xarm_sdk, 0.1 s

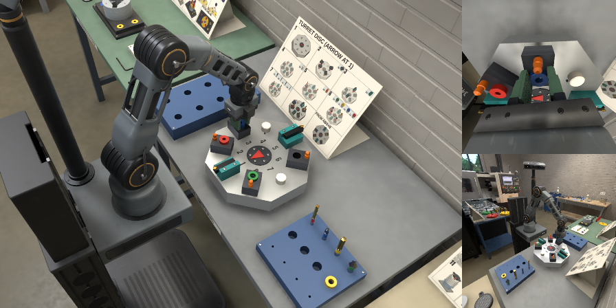R 450 71 125, 0 1 -100, 99 15 0, 30. Base. Camera -91 -718 1153, 34 52 -78, 85 -52 2
arm.set_servo_cartesian([450.3, 71.3, 125.4, -179.9, -0.3, 98.5])
arm.set_gripper_position(270)
base.move(0.0, 0.0, 0.0)

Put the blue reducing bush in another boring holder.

arm.set_servo_cartesian([450.3, 71.4, 125.3, -180.0, -0.3, 98.5])
arm.set_gripper_position(378)
